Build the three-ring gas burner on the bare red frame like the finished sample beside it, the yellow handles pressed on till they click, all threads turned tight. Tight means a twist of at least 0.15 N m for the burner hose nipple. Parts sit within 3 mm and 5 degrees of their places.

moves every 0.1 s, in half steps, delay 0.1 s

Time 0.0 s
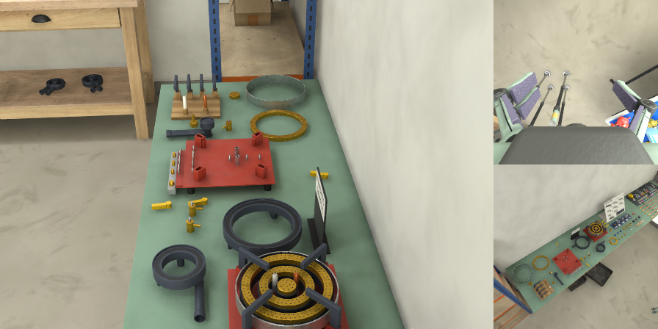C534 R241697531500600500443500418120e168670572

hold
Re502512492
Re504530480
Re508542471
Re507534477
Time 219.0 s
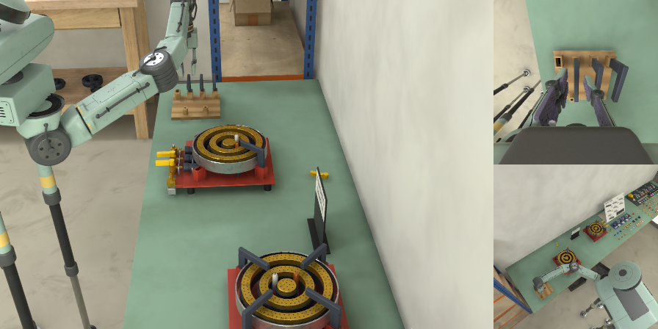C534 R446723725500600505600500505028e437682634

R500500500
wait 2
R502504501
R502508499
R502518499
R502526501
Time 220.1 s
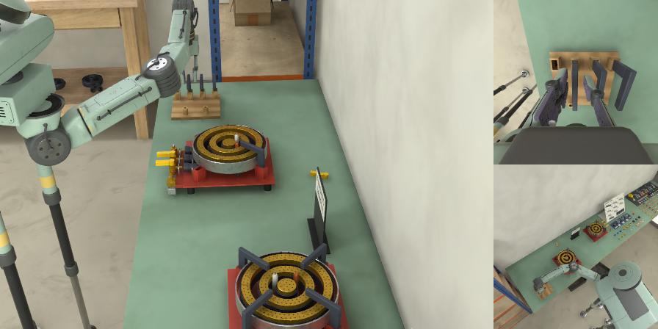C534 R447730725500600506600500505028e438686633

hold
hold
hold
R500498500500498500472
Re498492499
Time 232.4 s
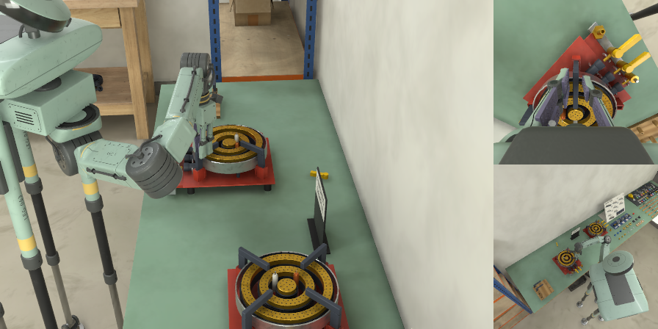C534 R467721596500600499425500566026e450683510

R522472502500532500500e492468506
R539490503500554500500e489462509
R555500504500576500500e490458514
R563500506500588500500e493460517
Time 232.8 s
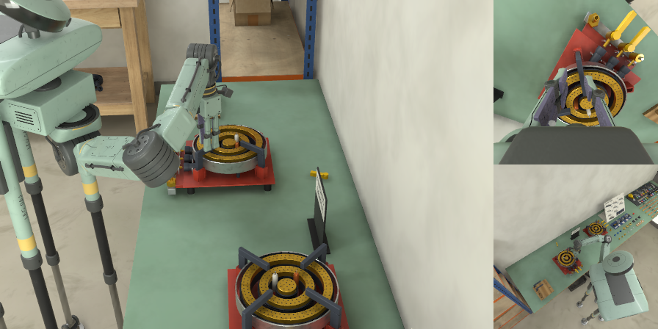C534 R473717596500600500446500584030e449677511

R565500506500592500500e510480522
R567500507500594500500e519492522
R567500507501594498500e520496523
R567500505499594498500e524500526
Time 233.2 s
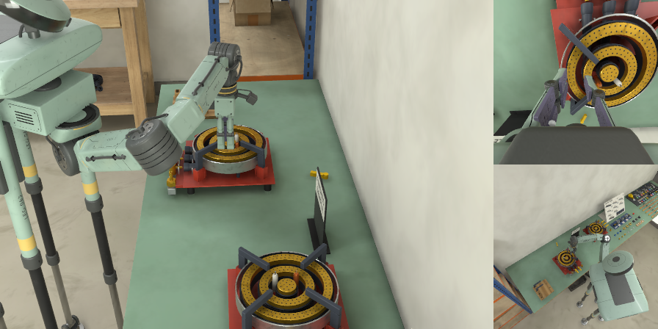C534 R487717598499600500510500599030e451672516

R565500506501592498500
R567500507501592498500e526508526
R567500507501594498500
R564502508500592500500
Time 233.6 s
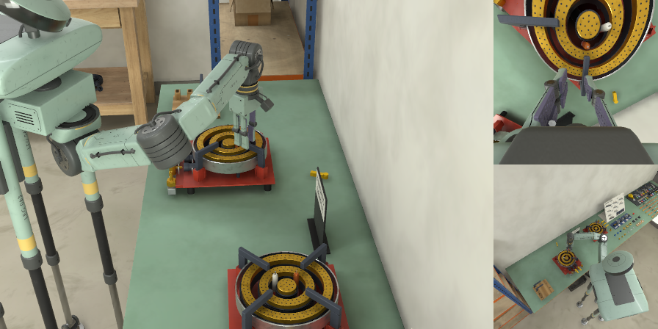C534 R500717599499600501569500572030e455672521

R567500507498594499500e527504535
R567500507498594499500
R567502507501594498500
R567498507501594498500
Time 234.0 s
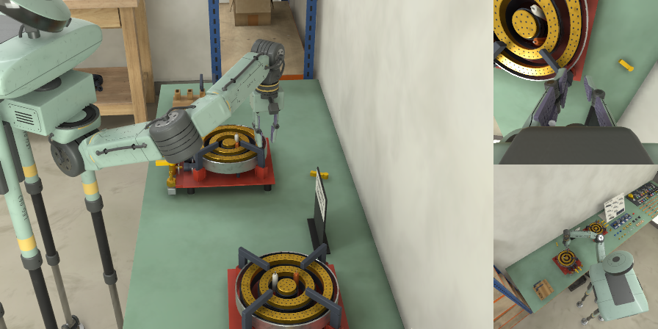C534 R514717600499600500599501513030e461673528

R565498506501594498500
R565500506498592499500e525508543
R565506506498594499500e526510545
R567514507501594498500e526508547
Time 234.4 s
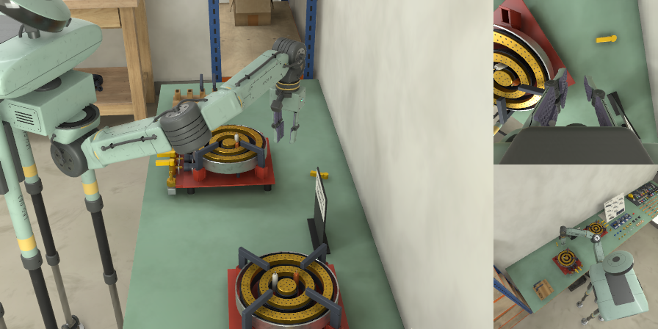C534 R528717602499600500586501448030e465672537

R567530507501592498500e523510544
R567548507501594498500e524520545
R565564506498594499500e526528547
R567572507498594499500e525536549
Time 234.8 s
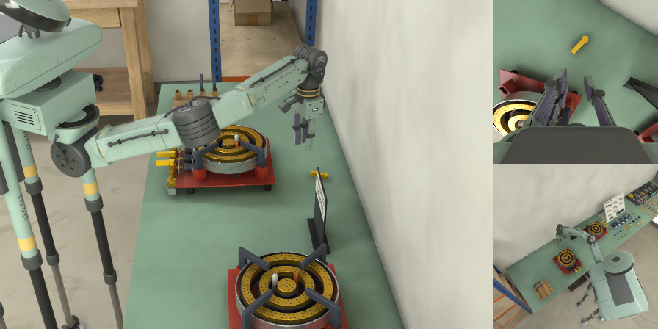C534 R542724603499600500535501406030e471675547

R563572506499588498500e526540547
R557572506501578498500e523542544
R543568504501560498500
R526556503501536498500
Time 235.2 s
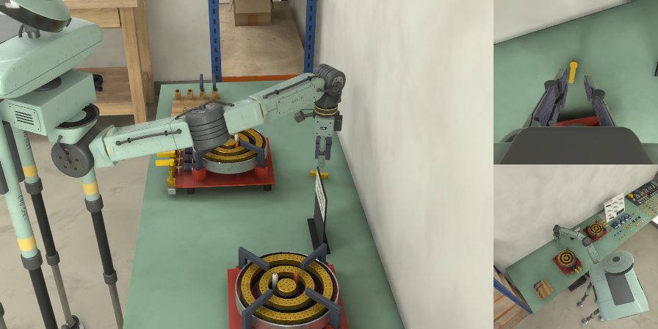C534 R554739605499600500476500403030e476684558

R512538503501518498500
R504518501
R500508500
hold
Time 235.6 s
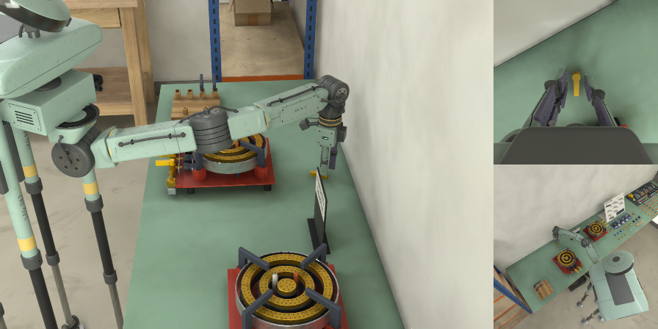C534 R556745605500600500464500407030e478688560

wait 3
R500500500
hold
R501504498498498499500
R501510498498496499500
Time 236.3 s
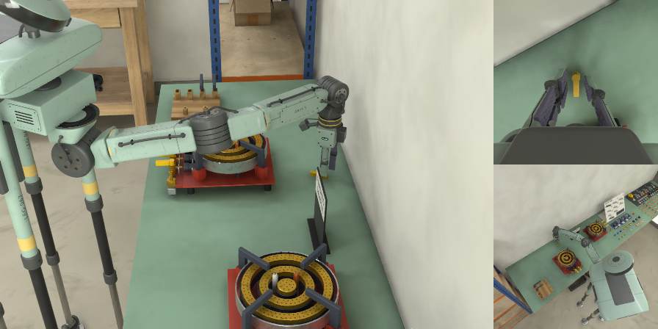C534 R556746605500600500464500407030e478688560

R501520498
R501526498
R500524500
R499514502
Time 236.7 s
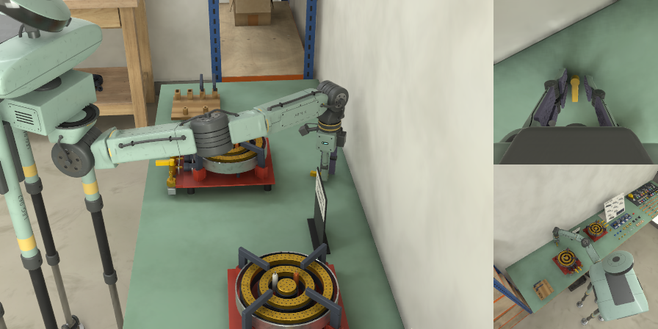C534 R556750605500600500466500406030e478690559

R500508500
R500502500
R500502500500500500470
hold
hold
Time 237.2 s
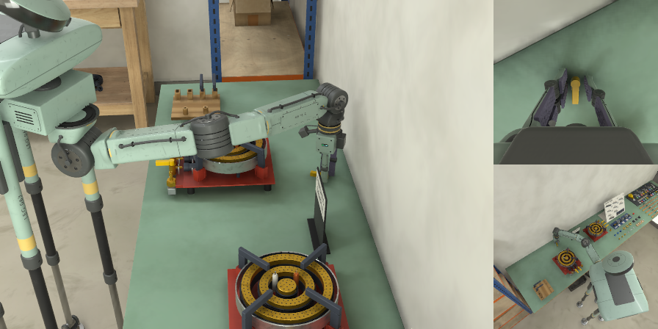C534 R556751605500600500466500406029e478691559

hold
hold
hold
hold
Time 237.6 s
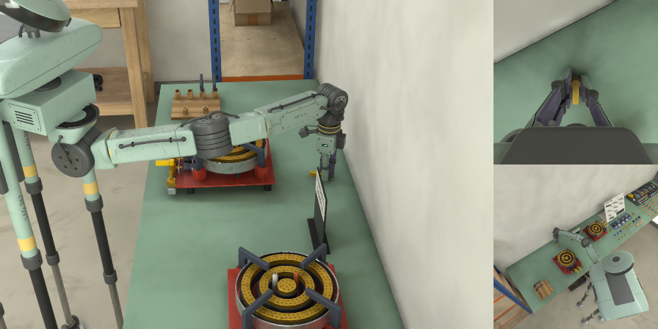C534 R556751605500600500466500406014e478691559

hold
hold
hold
R500496500
R498486499
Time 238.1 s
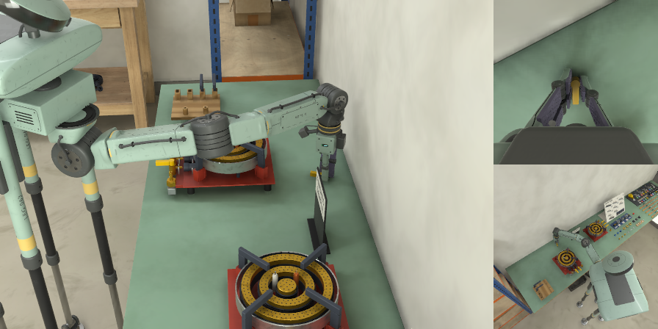C534 R556751605500600500466500406014e478691559

R487462502500498500500
R469438506e487458482
R438418513500494500500e474436459
R406408516499490502500e464428444
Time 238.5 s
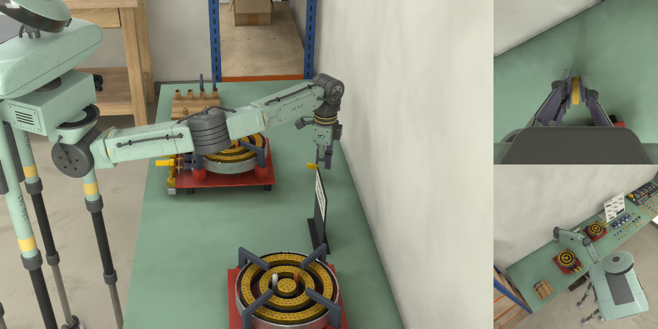C534 R552742605501600499467500406014e477687557

R381404521501488502500e461444432
R372410523501486502500e462456439
R367424526501486502500e470476445
R365438527499486504500e472484452
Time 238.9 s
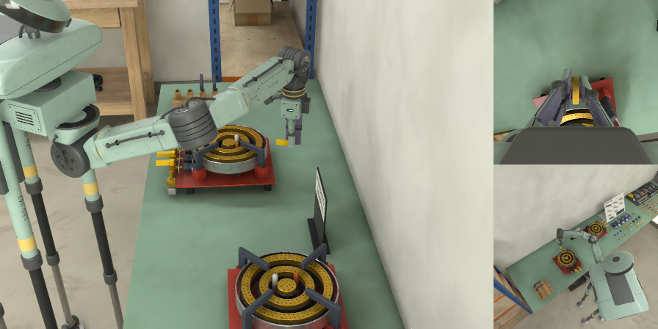C534 R528723610501600500476500403014e469674544

R368466524499486504500e476488460
R368486524499486504500e477490464
R365498525501486502500e492514471
R367500526501486502500e496518478
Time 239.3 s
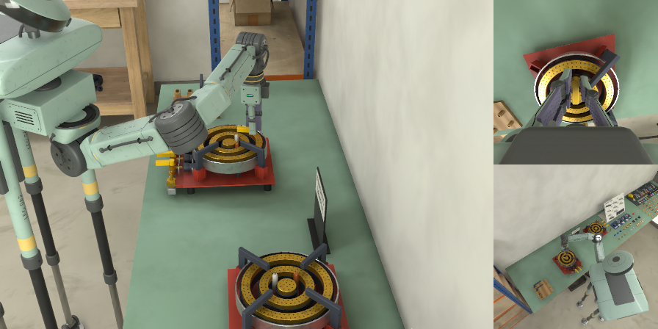C534 R500717615501600499486499401014e463671535

R365500527501486502500e495504488
R364500525499486504500e493490496
R365502525501488504500e494484505
R367510528501486502500e510504515
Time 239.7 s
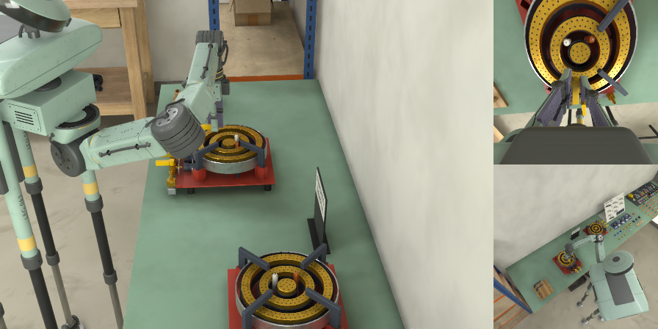C534 R472717620501600499496499400014e462671531

R374528526501486502500e526524526
R385548523501488502500e528526531
R418560518501492502500
R449560512
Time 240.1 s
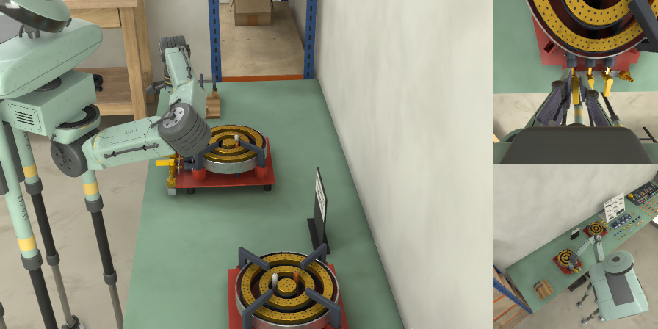C534 R448724624501600500504500400014e465673536

R475546507501498502500
R491524502
R498510499
hold
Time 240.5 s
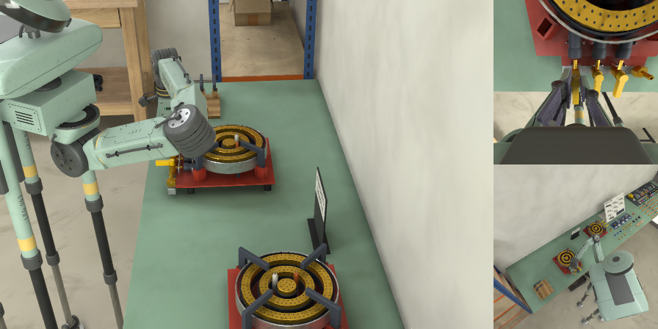C534 R443732625500600500506500400014e467675538

hold
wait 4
R501502502
R501506502500502500500
R502508501
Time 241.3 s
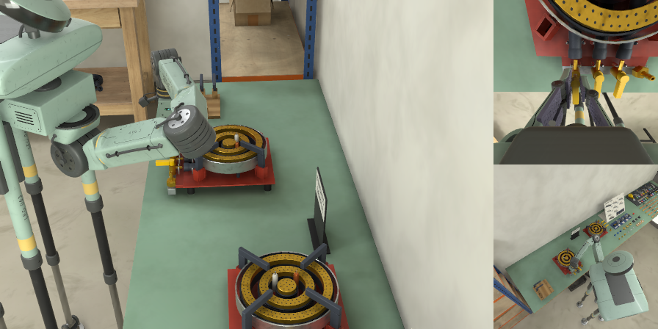C534 R443732625500600500506500400014e467676538

R500510500
R500512500
R500512500
R500512500
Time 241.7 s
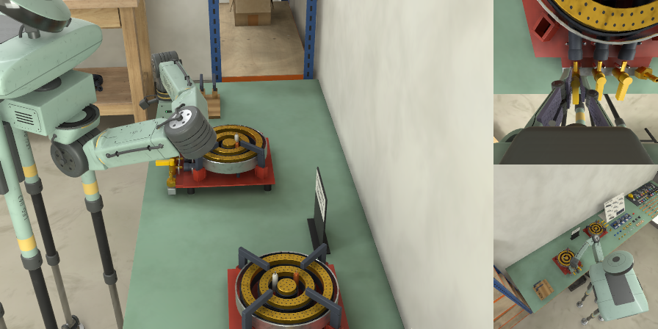C534 R443735625500600500505500400014e468676538

R500512500
R500508500
hold
R500500500
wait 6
R500504500
R500508500
R500512500
R500518500
